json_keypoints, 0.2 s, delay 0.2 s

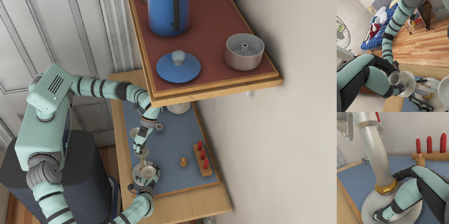R 467 -142 35, -40 77 -49, 86 51 9, 81, tips 14 -8 103, 20 89 104, 5 90 105. L 467 -138 238, -1 0 -100, 47 88 0, 25, tips 13 -21 104, 20 -59 105, 6 -58 105. Base. Camera 566 -798 1273, 1 63 -78, 100 -5 -3
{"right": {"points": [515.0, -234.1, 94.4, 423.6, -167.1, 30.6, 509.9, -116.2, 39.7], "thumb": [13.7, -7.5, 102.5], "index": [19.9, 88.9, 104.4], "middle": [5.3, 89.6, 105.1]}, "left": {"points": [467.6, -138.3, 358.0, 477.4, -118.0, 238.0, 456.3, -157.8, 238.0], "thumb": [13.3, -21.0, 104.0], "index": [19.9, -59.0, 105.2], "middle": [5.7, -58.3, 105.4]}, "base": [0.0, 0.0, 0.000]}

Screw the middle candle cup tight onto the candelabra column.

{"right": {"points": [515.3, -234.2, 89.7, 427.8, -165.1, 26.8, 504.5, -119.8, 33.2], "thumb": [9.4, -4.8, 102.9], "index": [19.8, 88.1, 105.0], "middle": [0.3, 76.7, 106.7]}, "left": {"points": [468.2, -139.2, 357.2, 486.1, -121.3, 237.2, 449.6, -156.3, 237.2], "thumb": [13.4, -17.7, 104.4], "index": [20.0, -61.9, 105.4], "middle": [5.7, -61.5, 105.7]}}
